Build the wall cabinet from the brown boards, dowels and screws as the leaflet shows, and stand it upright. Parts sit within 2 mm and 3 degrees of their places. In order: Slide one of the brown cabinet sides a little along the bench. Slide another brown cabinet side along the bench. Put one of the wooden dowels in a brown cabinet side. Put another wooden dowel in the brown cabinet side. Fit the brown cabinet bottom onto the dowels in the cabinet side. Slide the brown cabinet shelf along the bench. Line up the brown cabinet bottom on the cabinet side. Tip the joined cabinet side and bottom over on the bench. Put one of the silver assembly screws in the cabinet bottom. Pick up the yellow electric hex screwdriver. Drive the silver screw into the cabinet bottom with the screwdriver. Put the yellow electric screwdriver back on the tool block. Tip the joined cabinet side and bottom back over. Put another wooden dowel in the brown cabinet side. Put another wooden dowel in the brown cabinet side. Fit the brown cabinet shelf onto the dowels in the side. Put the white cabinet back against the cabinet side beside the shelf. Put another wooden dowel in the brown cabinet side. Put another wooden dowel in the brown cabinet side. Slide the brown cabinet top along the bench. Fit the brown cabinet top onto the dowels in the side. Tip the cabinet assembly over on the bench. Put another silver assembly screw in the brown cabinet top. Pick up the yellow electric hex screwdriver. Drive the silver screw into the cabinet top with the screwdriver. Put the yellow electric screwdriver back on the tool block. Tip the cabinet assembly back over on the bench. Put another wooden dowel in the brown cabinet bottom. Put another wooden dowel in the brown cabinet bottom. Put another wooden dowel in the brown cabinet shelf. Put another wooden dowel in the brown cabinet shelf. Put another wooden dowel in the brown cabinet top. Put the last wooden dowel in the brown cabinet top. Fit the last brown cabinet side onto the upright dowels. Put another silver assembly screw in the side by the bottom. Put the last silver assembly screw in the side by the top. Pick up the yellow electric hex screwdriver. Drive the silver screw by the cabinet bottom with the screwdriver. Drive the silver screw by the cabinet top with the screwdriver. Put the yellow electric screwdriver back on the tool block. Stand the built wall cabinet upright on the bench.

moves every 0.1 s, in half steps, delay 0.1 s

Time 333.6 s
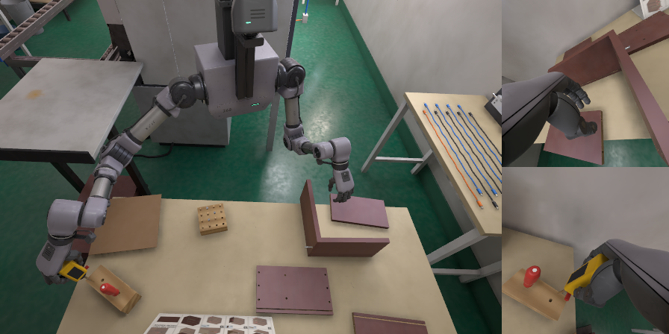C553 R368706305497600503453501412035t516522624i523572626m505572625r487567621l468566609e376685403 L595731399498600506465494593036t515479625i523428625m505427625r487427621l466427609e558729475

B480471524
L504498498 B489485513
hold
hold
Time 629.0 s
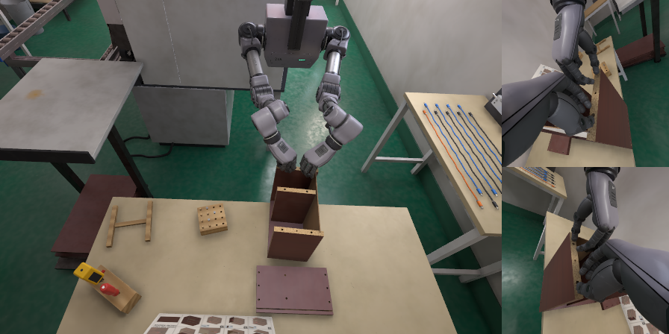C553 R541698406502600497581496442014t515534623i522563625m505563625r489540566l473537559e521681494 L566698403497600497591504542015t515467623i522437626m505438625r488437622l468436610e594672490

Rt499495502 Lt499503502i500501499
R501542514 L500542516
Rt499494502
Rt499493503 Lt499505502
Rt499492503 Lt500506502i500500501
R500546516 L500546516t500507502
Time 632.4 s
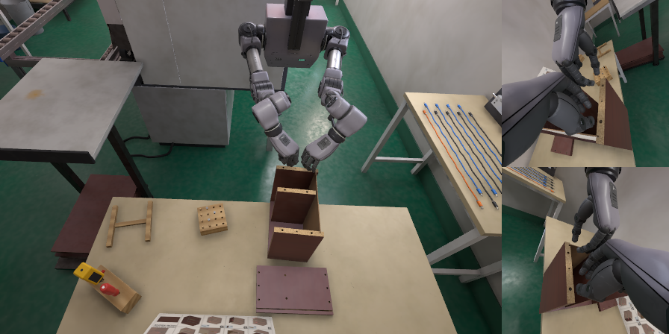C553 R542688406503600498581496442017t515531624i522563625m505563625r489540566l473537559e521674492 L565688404497600498591503542016t515468624i522437625m505438625r488437622l468436610e594664488

R498504499
L500504500
hold
R500500500
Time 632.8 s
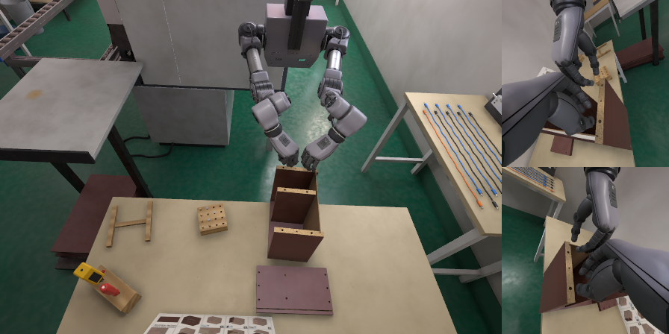C553 R542689406503600498581496442017t515531624i522563625m505563625r489540566l473537559e521674492 L565689404497600498591503542016t515468624i522437625m505438625r488437622l468436610e594664488

B501501501
B504506508
B511516520
B518528533
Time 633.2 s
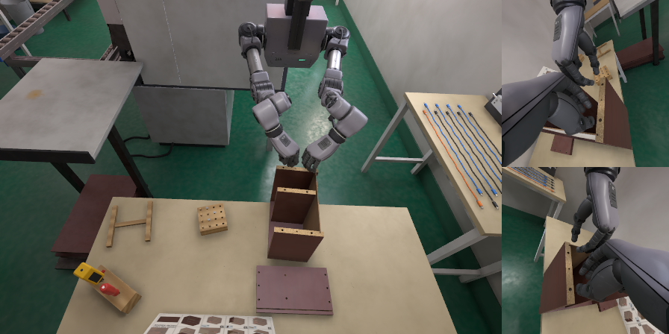C553 R545689405503600498582496443017t515531624i522563625m505563625r489540566l473537559e526674489 L569689403497600498590504543016t515468624i522437625m505438625r488437622l468436610e599664487

B525538546
B529545554
B532552562
B533554564
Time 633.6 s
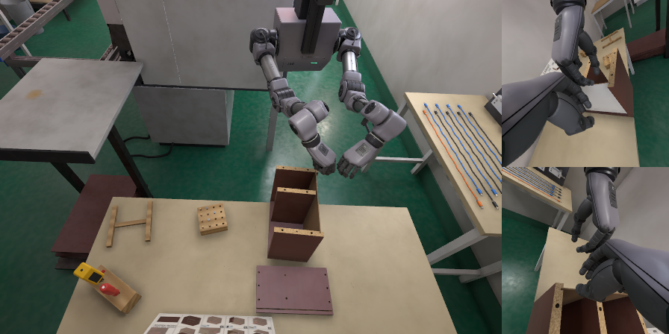C553 R588689394503600498589496456017t515531624i522563625m505563625r489540566l473537559e560674473 L611689395497600498583504555016t515468624i522437625m505438625r488437622l468436610e632665483

B533554564
B532551561
B529546556
B524539547
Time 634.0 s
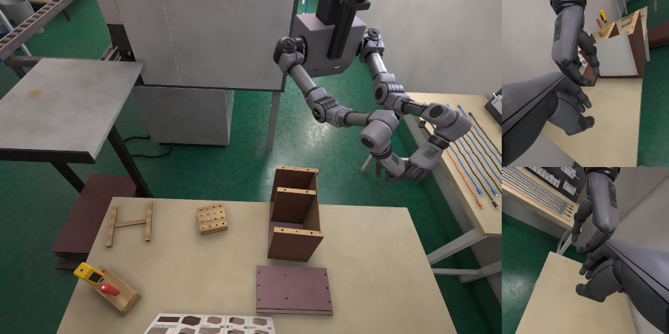C553 R647689389503600499596496473017t515531624i522563625m505563625r489540566l473537559e602674462 L669689395498600497571504570016t515468624i522437625m505438625r488437622l468436610e671665485

B519530537
B512519523
B506508511
hold
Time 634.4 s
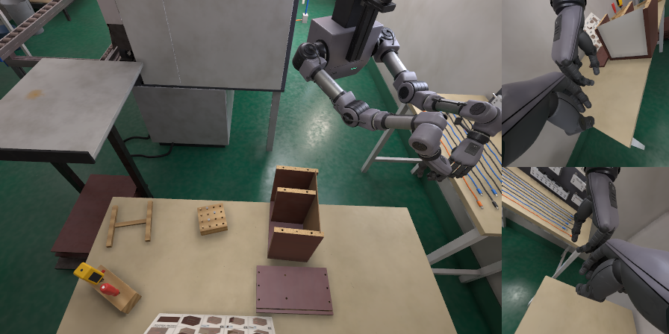C553 R677689391504600499598496483017t515531624i522563625m505563625r489540566l473537559e621674460 L699689399498600497564504577016t515468624i522437625m505438625r488437622l468436610e688664488

hold
hold
hold
hold
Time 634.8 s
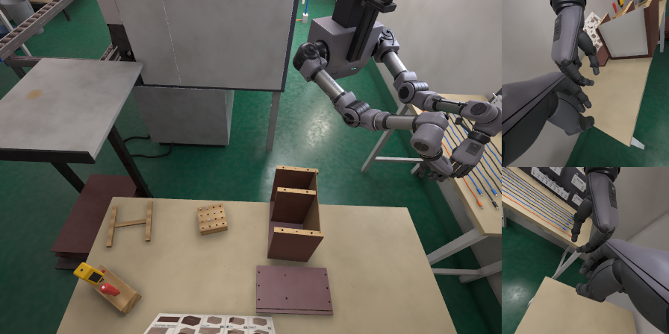C553 R676689391504600499598496483017t515531624i522563625m505563625r489540566l473537559e620674460 L697689399498600497564503577016t515468624i522437625m505438625r488437622l468436610e687664488

hold
hold
Ri500501501
Rt500492502i501511503m500506502r500499504l500500501
Rt500476502i502526503m500519503r500501523l501498513
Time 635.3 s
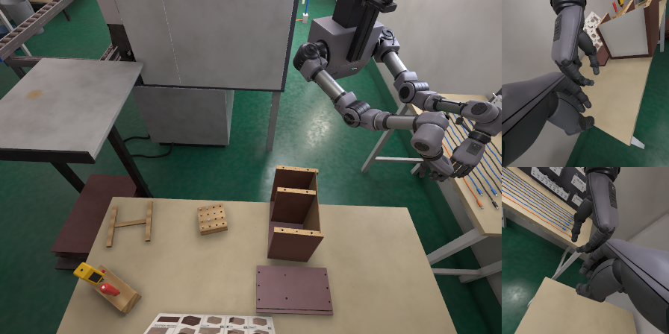C553 R676689391504600499598496483018t515531625i522564626m505563625r489540566l473537559e620674460 L698689399498600497564503577016t515468624i522437625m505438625r488437622l468436610e688664488

Rt500464500i503535499m500533502r499525549l499508537
Rt500467497i503529496m500534499r496552550l493539546
Rt500479496m500524497r495563528l488559530
Rr497538506l489553505
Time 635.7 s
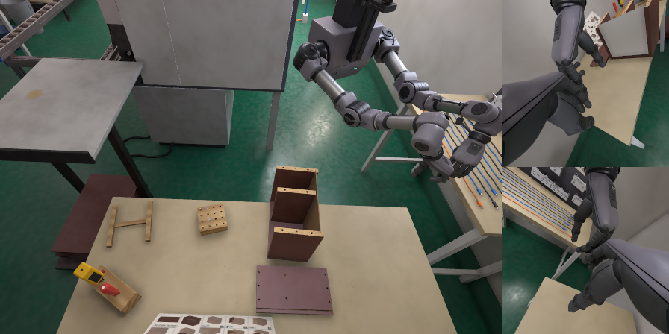C553 R676689391504600499598496483092t515493625i526602626m505599627r487576622l469560607e620674460 L698689399498600497564503577016t515468624i522437625m505438625r488437622l468436610e688664488

Rt500497499r498519498l495524496
Rl498511495
R487496500501504498500t500503501i500497501m500498500r500498499l501495502
R461488496505510494500t500506502i499493501m500494500r501492500l502491504
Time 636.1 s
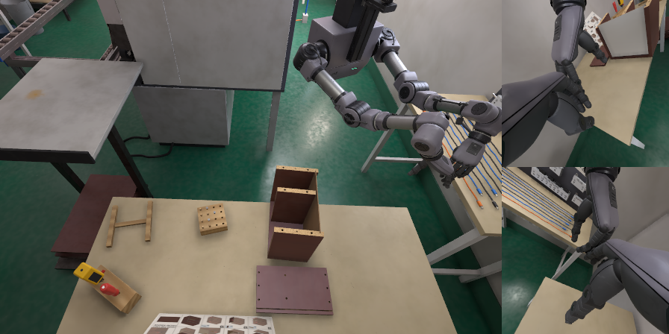C553 R676689391504600499598496482096t515488623i526605625m505606626r484605622l461599605e620675459 L698689399498600497564503577016t515468624i522437625m505438625r488437622l468436610e688664488

R433480493509516489500t500509501i499491501m500491500r501489500l502491504
R410472489513522485500t500511501i499490500m500489500r501490500l501494502
R398468490514524483500t500510500i499491500m500489500r501490500l501493501
R396468491517526483500t500509500i499490500m500489500r501490500l502491500
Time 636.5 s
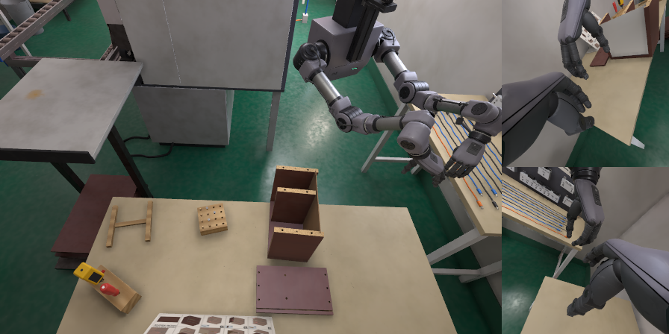C553 R661684390513599505594489469079t515500625i525593626m505594626r485591622l463588609e608683456 L698689399498600497564503577016t515468624i522437625m505438625r488437622l468436610e688664488

R396466491517526483500t500509500i499490500m500490500r501489500l502490500
R396466491514526483500t500509500i499491500m500490500r501489500l501497500
R396470491514526483500t500509500i499491500m500490500r500495500l501497500
R396474491517526483500t500509500i500496500m500495500r500496500
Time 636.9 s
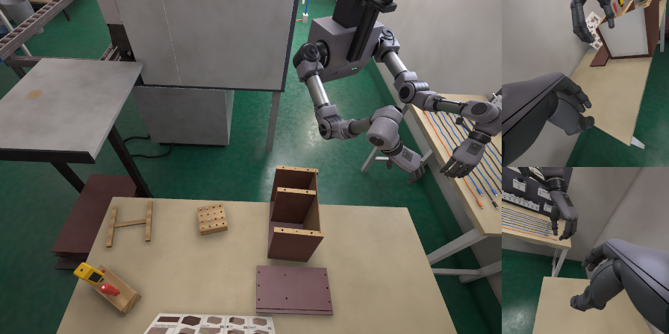C553 R639676389527596511585481450055t515511625i524580626m505581626r486578622l465578610e588690451 L698689399498600497564504577016t515468624i522437625m505438625r488437622l468436610e688664488

R393480491517526483500t500502500i500496500m500496500
R391486492515526482500t500503500
R391496492515526482500t500503499i500496499
R391504492515526482500t500502500i500499500
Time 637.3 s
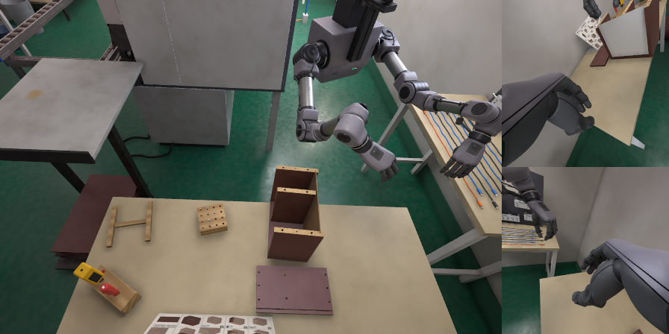C553 R617672387542589515570478432044t515517625i523575626m505576626r487576622l466576610e559693451 L698689399498600497564503577016t515468624i522437625m505438625r488437622l468436610e688664488

R394510492515526482500t500501500
R396520491515526482500i500501500
R396530491515526482500
R399536493514526483500
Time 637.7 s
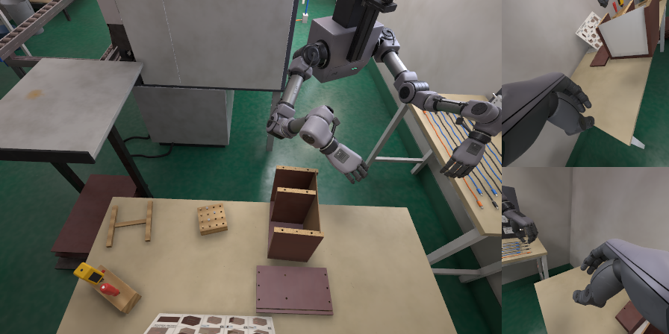C553 R594675386557581515552478418042t515518625i523575626m505576626r487576622l466576610e527690462 L698689399498600497564504577016t515468624i522437625m505438625r488437622l468436610e688664488

R400544495514526483500
R404550496513524485500
R406556494513524485500
R410558492511524483500
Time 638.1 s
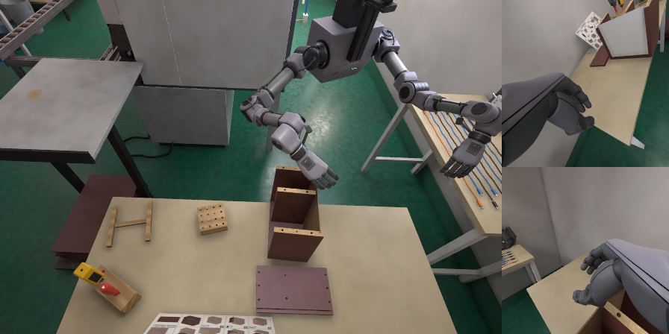C553 R574684385568572511534482408042t515518625i523575625m505576626r487576622l466576610e502674478 L698689399498600497564503577016t515468624i522437625m505438625r488437622l468436610e688664488

R410562492511524483500
R411562494513522485500
R413560495513522487500
R414560496512522486500
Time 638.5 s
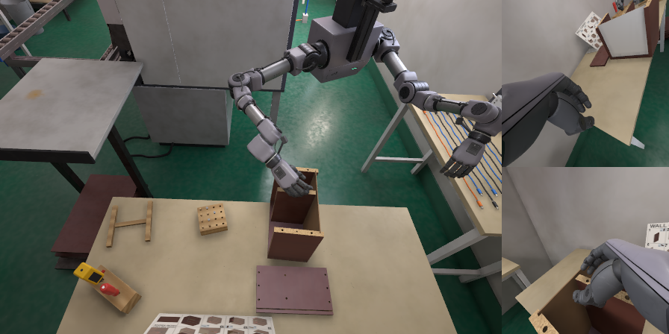C553 R554698383578562504515488402042t515518625i523575625m505576626r487576622l466576610e494656483 L698689399498600497564503577016t515468624i522437625m505438625r488437622l468436610e688664488

R413560495513522485500
R414560496513522485500
R420558498513520487500
R436546499511516491500
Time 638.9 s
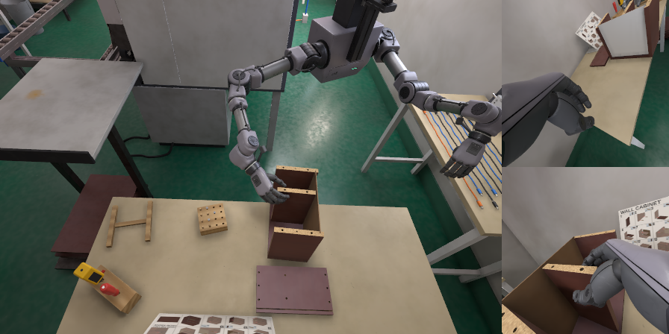C553 R536710382584553496498496400042t515518625i523575625m505576626r487576622l466576610e494660484 L698689399498600497564503577016t515468624i522437625m505438625r488437622l468436610e688664488

R460532498506512492500
R480516499
hold
hold
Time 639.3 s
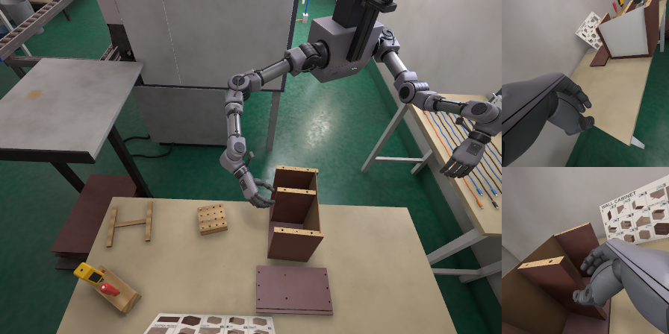C553 R528716382586550492491500400042t515518625i523575625m505576626r487576622l466576610e494664485 L698689399498600497564503577016t515468624i522437625m505438625r488437622l468436610e688664488

hold
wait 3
R500498500
hold
R500498500
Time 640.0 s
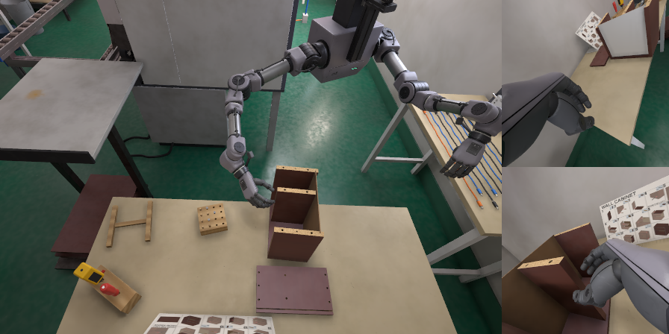C553 R528715382586550492491500400042t515518625i523575625m505576626r487576622l466576610e494663485 L698689399498600497564503577016t515468624i522437625m505438625r488437622l468436610e688664488

hold
hold
R511508499
R525516498
R537522497
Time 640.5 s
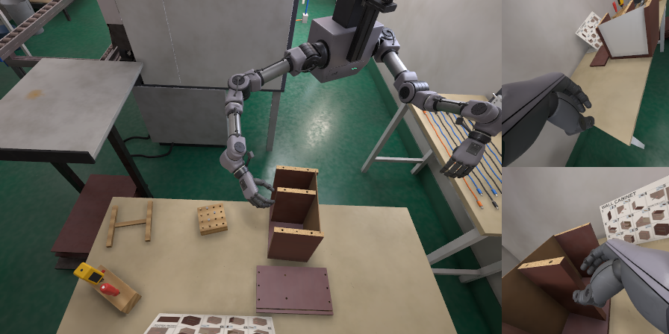C553 R530716381586550492491500400042t515518625i523575625m505576626r487576622l466576610e495665485 L698689399498600497564503577016t515468624i522437625m505438625r488437622l468436610e688664488

R542524496
R545526496
R544526498
R537522497
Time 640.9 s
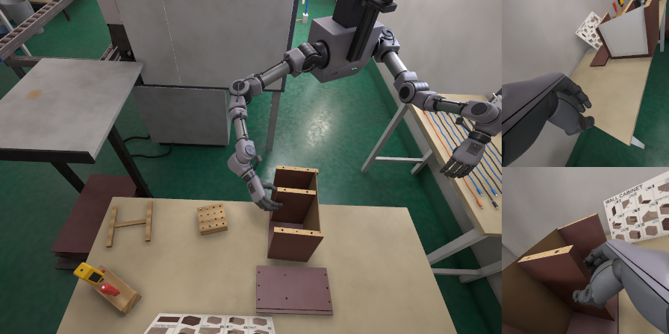C553 R539722381586550492491500400042t515518625i523575625m505576626r487576622l466576610e497674486 L698689399498600497564503577016t515468624i522437625m505438625r488437622l468436610e688664488

R527514496
R514508499
hold
hold
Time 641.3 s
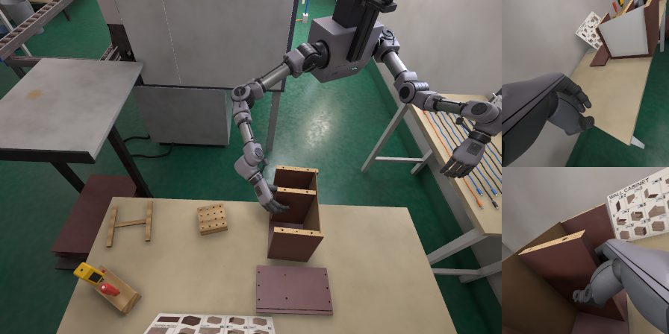C553 R544724380586550492491500400042t515518625i523575625m505576626r487576622l466576610e498678486 L698689399498600497564503577016t515468624i522437625m505438625r488437622l468436610e688664488

Rt500502500i500498500m500497500r500498500l500499500
Rt500506500i500495500m500494500r500495500l501496500
Ri500495500m500494500r500495500
Rt500505500i500495500m500494500r500495500l501496500
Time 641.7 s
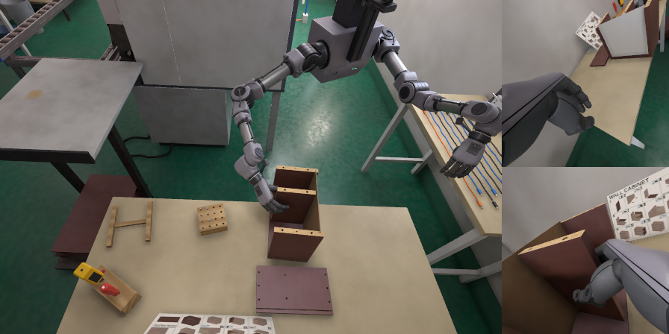C553 R544724380586550492491500400035t515522625i523572625m505571626r487572622l466574610e498678486 L698689399498600497564503577016t515468624i522437625m505438625r488437622l468436610e688664488

Rt500505500i500495500m500494500r500495500l501496500
Rt500505500i500495500m500494500r500495500l501495500
Rt500506500i499495500m500494500r500494500l501495500
Rt500505500i499495500m500494500r500494500l501495500
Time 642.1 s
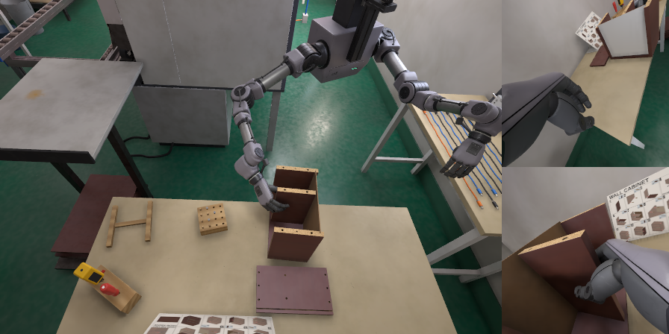C553 R544724380586550492491500400022t515528625i522566625m505564626r488566622l467568610e498678486 L698689399498600497564503577016t515468624i522437625m505438625r488437622l468436610e688664488

Rt500505500i499495500m500499500r501494500l501494500
Rt500506500i499494500m500500499r501494500l501494500
Rt501511497i500494498m500494498r500497499l501494500
Rt504533485i499483493m500487495r501493497l501494500
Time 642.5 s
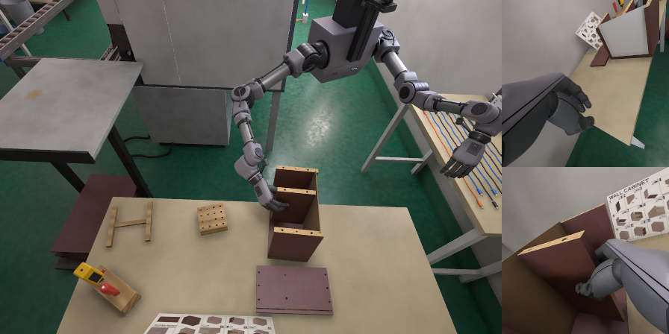C553 R544724380586550492491500400015t515532625i522562626m505563626r488561623l469561610e498678486 L698689399498600497564503577016t515468624i522437625m505438625r488437622l468436610e688664488

Rt508550467i498472485m500483492r501490496l500495499
Rt509554460i497469483m500482491r501490496l500493498
Rt510554460i497468483m500481491l500493498
Rl500494499
Rl500495499
Rl500494499
Rl500494498
